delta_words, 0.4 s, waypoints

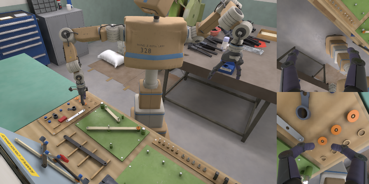R -383 870 987, 0 100 -1, -13 1 99, 39, tips 0 -28 130, 0 27 131. L 447 466 740, 0 100 0, -100 0 -3, 126, tips 0 75 146, 0 -74 147. Base. Camera 900, 2 61 79, 100 -3 0

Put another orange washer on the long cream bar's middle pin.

R down 23 tipaway 0 open 1t500499500i500500500 L right 0 tipaway 0 B500500500
